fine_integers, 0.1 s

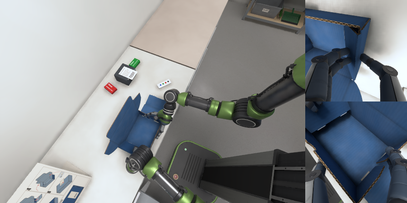R 456 -65 54, 49 47 -74, 77 -63 11, 126, tips 0 -76 145, 12 72 147, -12 76 146. L 474 128 67, 31 -30 -90, 2 95 -31, 18, tips 0 16 144, 12 -22 146, -12 -17 145. Base. Camera 323 132 903, 21 -37 -91, -90 -43 -4
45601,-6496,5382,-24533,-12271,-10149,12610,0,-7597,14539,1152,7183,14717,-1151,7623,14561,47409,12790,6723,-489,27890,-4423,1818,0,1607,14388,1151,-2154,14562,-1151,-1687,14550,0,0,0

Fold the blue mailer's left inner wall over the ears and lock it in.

45657,-6493,5262,-24539,-12167,-10117,12610,0,-7410,14629,1152,7983,14417,-1151,6602,14969,47415,12415,4509,-367,28540,-1582,391,0,1417,14339,1152,-2030,14537,-1152,-1438,14497,4,-3,-3
